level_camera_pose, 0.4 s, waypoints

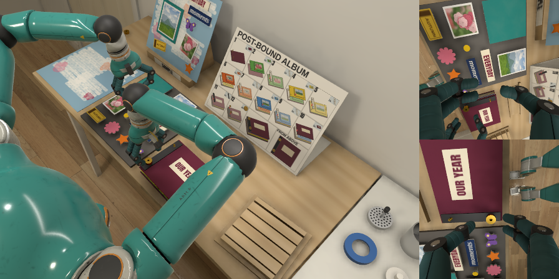R -174 867 627, 0 100 1, -74 0 -67, 47, tips 0 -33 146, 12 31 147, -12 31 147. L -215 792 814, 19 98 5, 86 -19 47, 32, tips 0 26 130, 12 -24 130, -12 -24 130. Base. Camera 963, 0 79 62, 100 -1 0
R457717407500600501426500433047t500500500i500500500m500500500 L446698454519598505586481547032t500500500i500500500m500500500 B500500500

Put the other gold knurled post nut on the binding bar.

R474713397500600501426501433075t500487500i500514500m500514500 L446698453519598505586481547033t500501500m500499500
